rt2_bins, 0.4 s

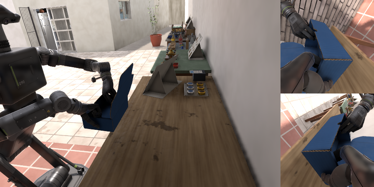R 522 -127 183, 49 0 -87, 0 100 0, 6, tips 15 36 124, 23 58 124, 7 57 124, -10 44 56, -22 42 51. L 524 107 184, 50 0 -86, 1 100 0, 5, tips 13 -36 124, 23 -57 123, 6 -56 124, -10 -44 55, -22 -42 51. Base. Camera 910 -784 664, -22 88 -42, 97 21 -8

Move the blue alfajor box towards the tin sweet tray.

0 125 127 129 128 127 128 255 128 128 128 128 128 128 128 128 128 128 128 128 128 128 128 125 127 130 128 127 128 254 128 128 128 128 128 128 128 128 128 128 128 128 128 128 128 144 131 129
